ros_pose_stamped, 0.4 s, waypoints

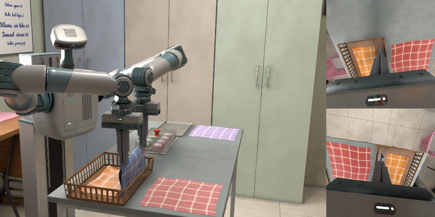R 617 -258 134, 2 2 -100, -94 -34 -2, 2. L 548 -64 134, 3 -1 -100, 94 34 2, 2. Base. Camera 1389 -1148 569, -56 80 -21, 82 57 2
right_pose: {position: {x: 0.6171, y: -0.2577, z: 0.1339}, orientation: {x: -0.818, y: 0.576, z: 0.000, w: 0.014}}
right_gripper: {position: 0.0020}
left_pose: {position: {x: 0.5475, y: -0.0645, z: 0.1342}, orientation: {x: 0.575, y: 0.818, z: 0.004, w: 0.013}}
left_gripper: {position: 0.0021}
base: {forward: 0.0000, left: 0.0000, turn_left: 0.000}

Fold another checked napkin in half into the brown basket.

right_pose: {position: {x: 0.5947, y: -0.2664, z: 0.1213}, orientation: {x: -0.818, y: 0.573, z: -0.019, w: 0.041}}
right_gripper: {position: 0.0032}
left_pose: {position: {x: 0.5251, y: -0.0723, z: 0.1219}, orientation: {x: 0.575, y: 0.817, z: 0.030, w: 0.032}}
left_gripper: {position: 0.0035}
base: {forward: 0.0002, left: -0.0001, turn_left: 0.000}
